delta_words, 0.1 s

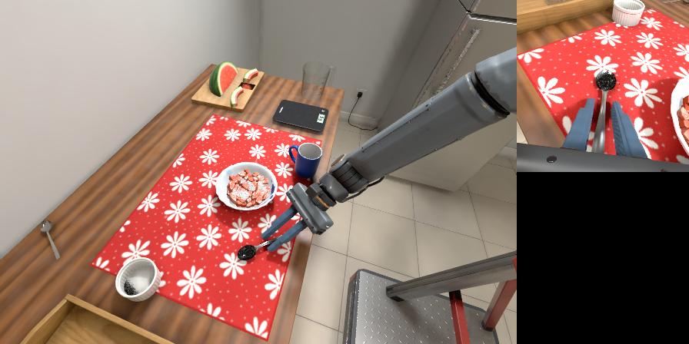R 49 612 289, -67 67 -32, -43 1 90, 28. Camera 636, 2 75 66, 100 -3 0

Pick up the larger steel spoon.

R close 3
